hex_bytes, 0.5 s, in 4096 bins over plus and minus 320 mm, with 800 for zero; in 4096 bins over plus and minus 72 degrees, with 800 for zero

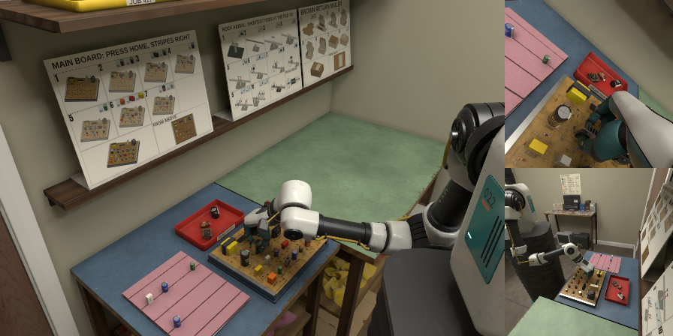R 17 708 764, 2 100 -1, -78 2 63, 4, tips 16 33 124, 16 59 126, 7 45 63, -10 43 56, -22 42 51. Base. Camera 735, 0 52 86, 100 -1 0

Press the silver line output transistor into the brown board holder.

801800819800800800FFF800800800800800800800800800800800800800800800800800800
